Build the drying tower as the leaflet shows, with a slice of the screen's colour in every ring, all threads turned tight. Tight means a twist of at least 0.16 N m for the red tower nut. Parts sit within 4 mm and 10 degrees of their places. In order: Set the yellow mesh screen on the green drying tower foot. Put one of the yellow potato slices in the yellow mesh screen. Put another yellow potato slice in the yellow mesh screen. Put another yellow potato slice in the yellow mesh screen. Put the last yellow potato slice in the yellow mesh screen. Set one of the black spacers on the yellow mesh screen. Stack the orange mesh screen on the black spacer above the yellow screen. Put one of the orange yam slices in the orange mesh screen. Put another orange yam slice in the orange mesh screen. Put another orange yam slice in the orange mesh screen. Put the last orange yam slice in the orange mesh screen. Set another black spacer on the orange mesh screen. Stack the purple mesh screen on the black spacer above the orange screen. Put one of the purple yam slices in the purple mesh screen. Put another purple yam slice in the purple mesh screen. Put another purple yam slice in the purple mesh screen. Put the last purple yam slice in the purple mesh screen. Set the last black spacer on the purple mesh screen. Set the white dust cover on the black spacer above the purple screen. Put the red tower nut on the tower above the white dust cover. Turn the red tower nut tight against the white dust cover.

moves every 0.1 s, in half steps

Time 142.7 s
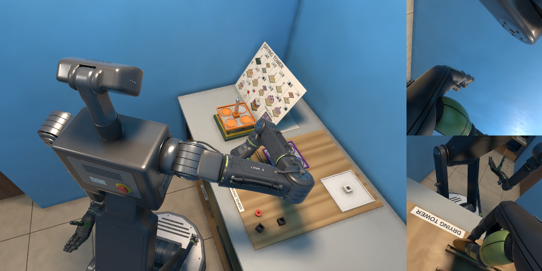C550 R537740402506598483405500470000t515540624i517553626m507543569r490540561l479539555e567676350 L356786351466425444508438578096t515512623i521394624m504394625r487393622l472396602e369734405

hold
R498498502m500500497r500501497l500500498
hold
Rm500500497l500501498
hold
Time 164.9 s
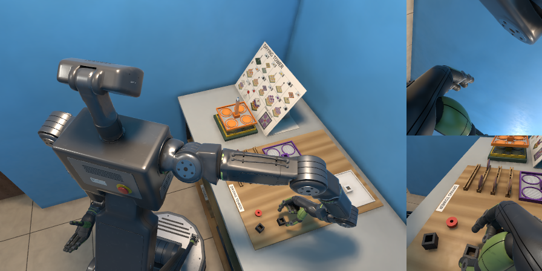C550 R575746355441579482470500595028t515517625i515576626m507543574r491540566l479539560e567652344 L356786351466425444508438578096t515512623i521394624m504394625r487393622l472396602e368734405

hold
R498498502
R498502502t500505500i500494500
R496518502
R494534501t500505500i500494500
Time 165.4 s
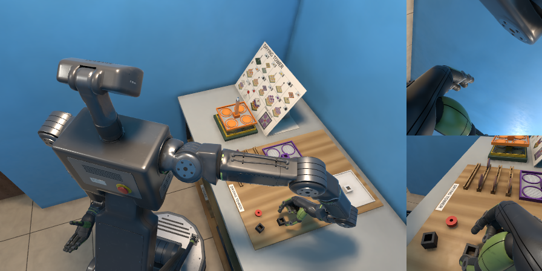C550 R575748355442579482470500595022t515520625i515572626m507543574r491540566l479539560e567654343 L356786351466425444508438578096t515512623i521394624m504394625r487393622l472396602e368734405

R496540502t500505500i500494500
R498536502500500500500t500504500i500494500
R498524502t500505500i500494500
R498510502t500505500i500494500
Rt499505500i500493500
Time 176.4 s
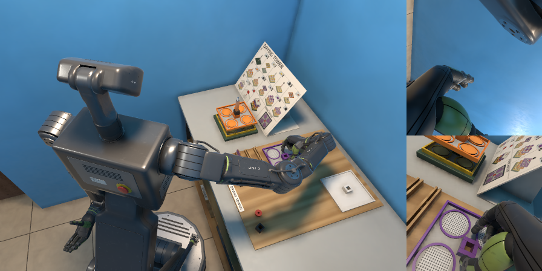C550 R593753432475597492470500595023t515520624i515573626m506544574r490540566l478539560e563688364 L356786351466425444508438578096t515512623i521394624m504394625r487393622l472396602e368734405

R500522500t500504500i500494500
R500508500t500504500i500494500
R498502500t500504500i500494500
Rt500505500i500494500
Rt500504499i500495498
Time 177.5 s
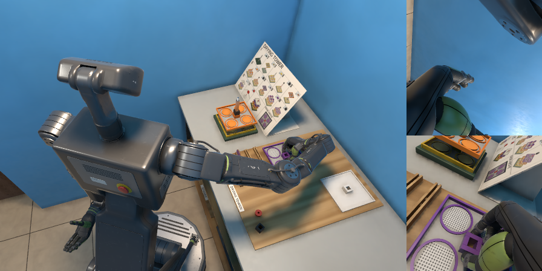C550 R593754432475597492470500595014t515525624i515565625m506544570r490540562l479539556e563688364 L356786351466425444508438578096t515512623i521394624m504394625r487393622l472396602e368734405

R496470500
R498480500m500500497r500500497l500500498
hold
Rm500500497r500501498l500501498
hold
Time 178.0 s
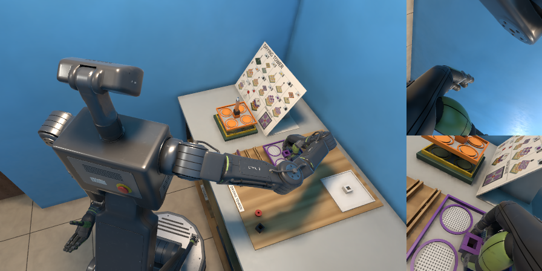C550 R593750432475597492470500595014t515525624i516565625m506544565r491541558l479540553e564687363 L356786351466425444508438578096t515512623i521394624m504394625r487393622l472396602e368734405

R498496500m500501498r499501499l500501498
hold
Rm500501499r499501499l500501499
R498494502
hold
R498496500r500501499
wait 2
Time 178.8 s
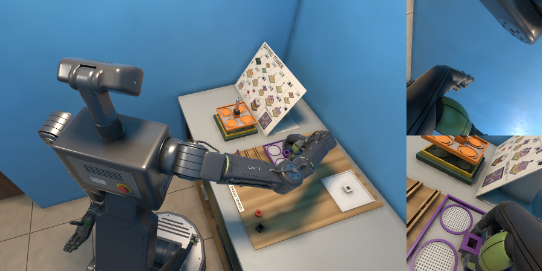C550 R593749432475597492470500595015t515525624i516565625m506545563r490542556l478541551e564687363 L356786351466425444508438578096t515512623i521394624m504394625r487393622l472396602e368734405

R494472501
R486444505
R467422511500500498500
R448412517
R436410522
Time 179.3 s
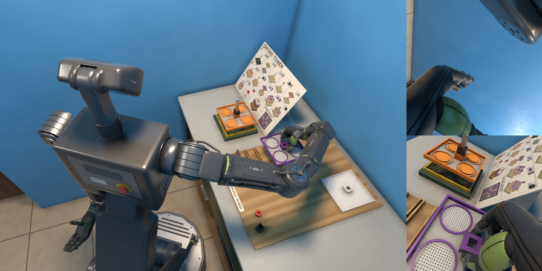C550 R587735435476597492470500595015t515525624i516565625m506545563r490543556l478541551e566679356 L356786351466425444508438578096t515512623i521394624m504394625r487393622l472396602e368734405

R429414528500502500500
R427418532
R425422533
R424428541500502500500
R425434550
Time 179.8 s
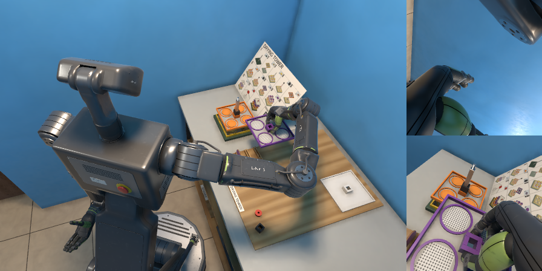C550 R568714444477597492471501596015t515525624i516565625m506545563r490543556l478541551e568673353 L356786351466425444508438578096t515512623i521394624m504394625r487393622l472396602e368734405

R433450558
R444466561
R459482553
R475492536
R486496517
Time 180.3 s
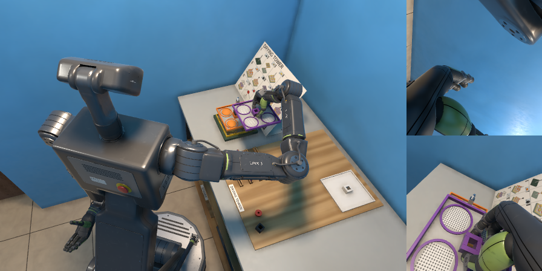C550 R555706458477597492472501596015t515525624i516565625m506545563r490543556l478541551e566678367 L356786351466425444508438578096t515512623i521394624m504394625r487393622l472396602e368734405

hold
hold
hold
hold
R486498523
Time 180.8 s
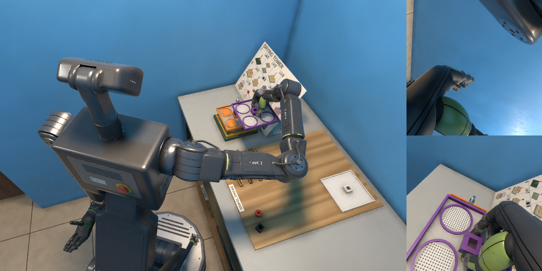C550 R555706458477597492472501596015t515525624i516565625m506545563r490543556l478541551e566678367 L356786351466425444508438578096t515512623i521394624m504394625r487393622l472396602e368734405

R474498548
R459498573t502514497r500501500
R452496586
R452498588
R457500580
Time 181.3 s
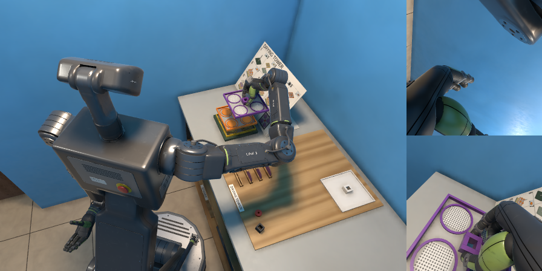C550 R545706477477597492471501596015t515525624i516565625m506545563r490543556l478541551e561681387 L356786351466425444508438578096t515512623i521394624m504394625r487393622l472396602e368734405

R465502559
R477502536
R488508519
R493512509
R496520504
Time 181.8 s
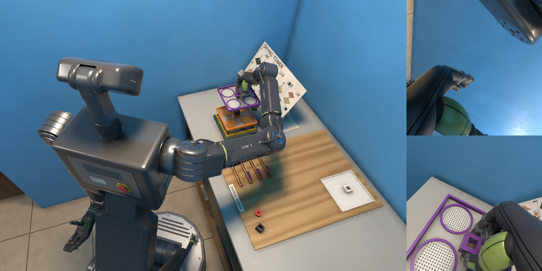C550 R539709487477597492471501596015t515525624i516565625m506545563r490543556l478541551e556682396 L356787351466425444508438578096t515512623i521394624m504394625r487393622l472396602e368734405

R498522500
R498512498
hold
R498496498
hold
hold
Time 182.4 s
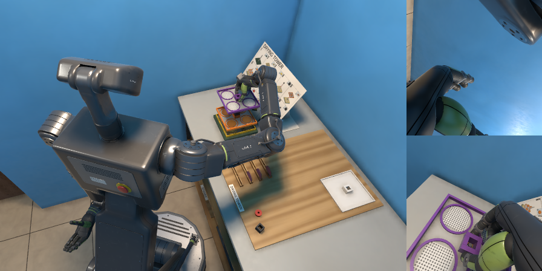C550 R539712488477597492472501596015t515525624i516565625m506545563r490543556l478542551e556684396 L356786351466425444508438578096t515512623i521394624m504394625r487393622l472396602e368734405

hold
R498498498
R496502498500498498500
R496508498
R496518498
R498534498
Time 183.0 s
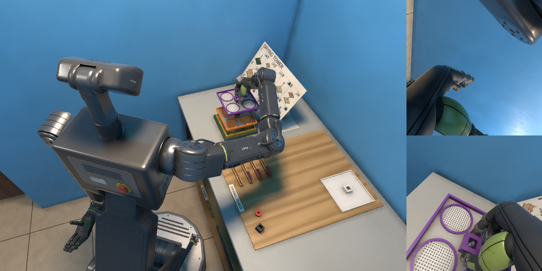C550 R539716487478597492471501596015t516525624i516565625m506545563r490543556l478542551e555685396 L356786351466425444508438578096t515512623i521394624m504394625r487393622l472396602e368734405

R498550498
R498558500
R498554500
R498538498
R498520498
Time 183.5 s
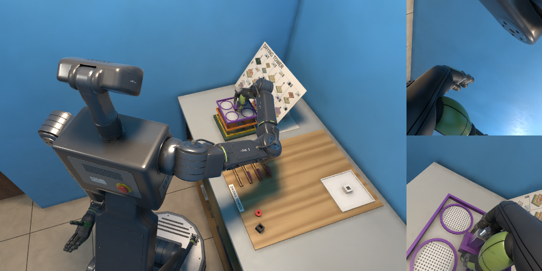C550 R539729487478597492471501596015t516525625i516565625m506545563r490543556l478542551e554690394 L356786351466425444508438578096t515512623i521394624m504394625r487393622l472396602e368734405

R498506498
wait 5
R498500498
hold
hold
R498498498t501511498i501491498
Rt500504499i500497499
Rt500499500i500501500
R500496498t500497500i500503500
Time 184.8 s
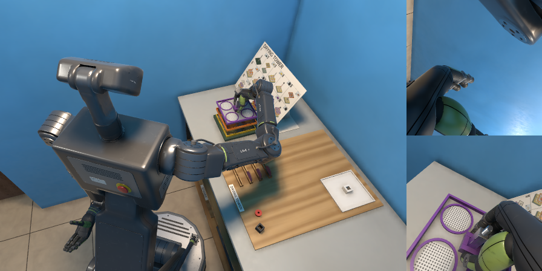C550 R539730487478597492471501596017t515524625i515566625m506545563r490543556l478541551e554690394 L356786351466425444508438578096t515512623i521394624m504394625r487393622l472396602e368734405

R502488498t500495500i500505500
R504474500t500490500i500512500m500499505r500498503l500500503
R510454501t500494500i500510500m500500506r500499503l500499503
R520438498500496500500i500505500m500500506r500498506l501498506
R542436482500488498500m500500505r500499504l501499503
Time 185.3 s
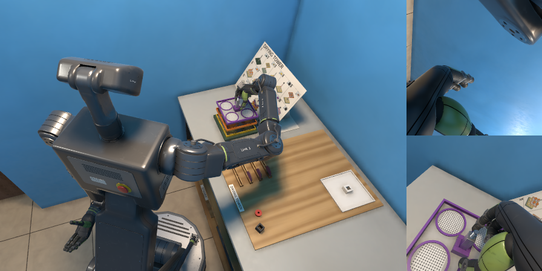C550 R542721487478597492470501595031t515516625i515578626m506545569r490542560l478540555e555687395 L356786351466425444508438578096t515512623i521394624m504394625r487393622l472396602e368734405

R562444459498478496500m500499505l500500503
R572462440499470494500r500500502l500500502
R569478428499464494500r500500502
R562494417499462494500t500501500r500500502
R552504412500462496500r500500502l501500501
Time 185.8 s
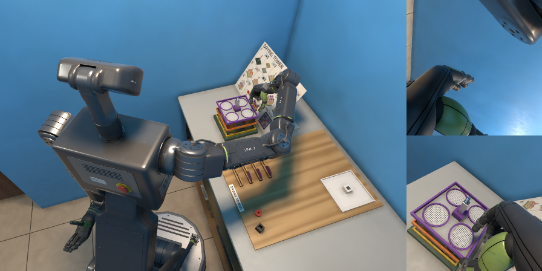C550 R560713471486598486445504583030t515516625i515577626m506544574r490541564l478540558e560680390 L356786351466425444508438578096t515512623i521394624m504394625r487393622l472396602e368734405

R540512413500462496500
R530516416502462498500r500499501
R519520423504462498500l500499501
R512522429506464499500
R508520434506464499500
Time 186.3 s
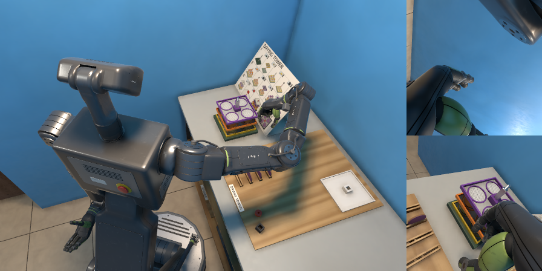C550 R568719450493599486420502559029t515516625i515577626m506544574r490540566l479539560e564680377 L356786351466425444508438578096t515512623i521394624m504394625r487393622l472396602e368734405

R501520440508462499500m500500501
R497520444508462499500e503508464
R495520445508464499500
R494520449508464499500
R492520451508464499500
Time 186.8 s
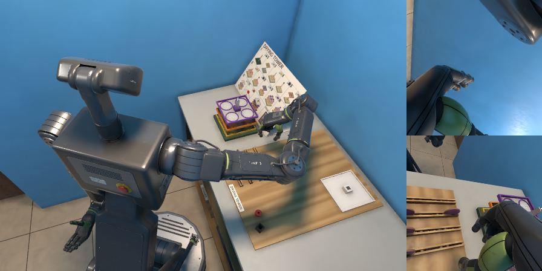C550 R568725435498600493404500528029t515516625i515577626m506544575r490540566l479539560e565681367 L356786351466425444508438578096t515512623i521394624m504394625r487393622l472396602e369734405

R490520453510464499500
R490522453510464501500
R488522455510464501500
R486524455508464501500
R484524452508464501500
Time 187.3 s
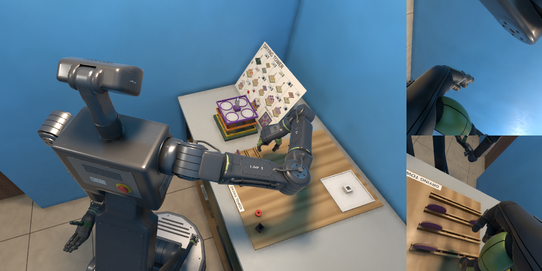C550 R566731423499600502400499495029t515516625i515577626m506544575r490540566l479539560e566679358 L356786351466425444508438578096t515512623i521394624m504394625r487393622l472396602e369734405

R480526452508464501500
R477530448508470501500
R473534445506476501500
R476530456504486500500
R482522472
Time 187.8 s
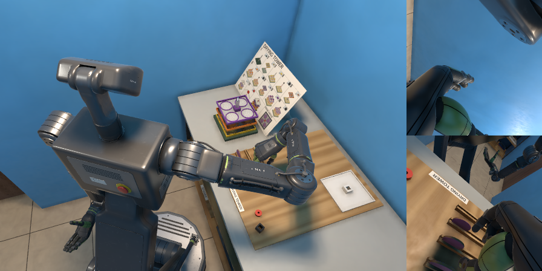C550 R560740409497600508405500470029t515516625i515577626m506544575r490540566l479539560e567673348 L356786351466425444508438578096t515512623i521394624m504394625r487393622l472396602e369734405

R489512487
hold
hold
hold
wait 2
R500498502
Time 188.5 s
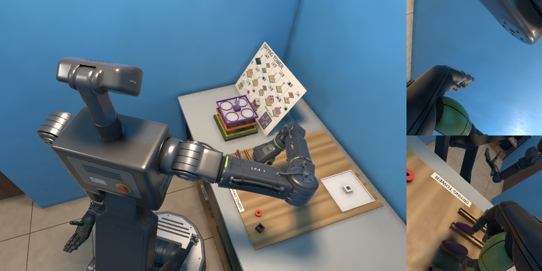C550 R559742408497600508405500470029t515516625i515577626m506544575r490540566l479539560e567672346 L356786351466425444508438578096t515512623i521394624m504394625r487393622l472396602e369734405

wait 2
R498498502
hold
R498500500t500505500i500495500
R498512500
R498528498t500505500i500495500
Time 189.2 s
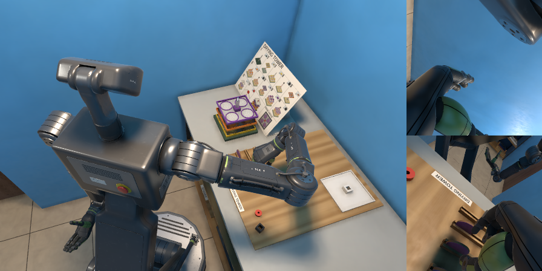C550 R559744408497600508405500470023t515520625i515573626m506544575r490540566l479539560e567672347 L356786351466425444508438578096t515512623i521394624m504394625r487393622l472396602e369734405

R498534498t500504500i500495500
R498528500t500504500i500494500
R498518502t500505500i500494500
R498508502t500505500i500494500
R498502500t500505500i500494500
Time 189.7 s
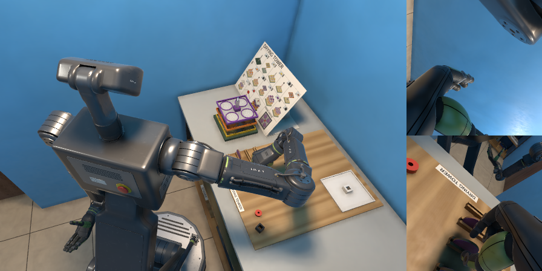C550 R559750408497600508405500470012t516527625i516564626m506544575r490540566l479539560e566676348 L356786351466425444508438578096t515512623i521394624m504394625r487393622l472396602e369734405

Rt499505500i500494500
Rt499505500i500494500
Rt500505500i501494500
Rt500505500i501494500
Rt500505500i501493500
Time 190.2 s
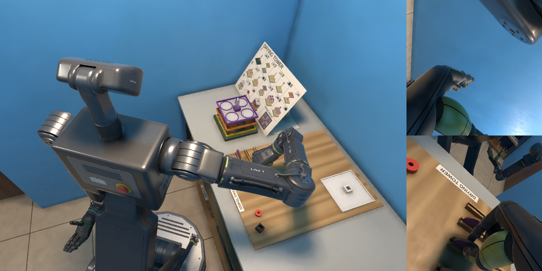C550 R559750408497600508405500470000t515535625i516555626m506544575r490540566l479539560e566676348 L356786351466425444508438578096t515512623i521394624m504394625r487393622l472396602e369734405

Rt500505500
Rt500506500
Rt500503499i500496499
Rt500507497i501492497m500500498r500501499l500501498
Rt501510496i502487495m500500497r500500497l501500497
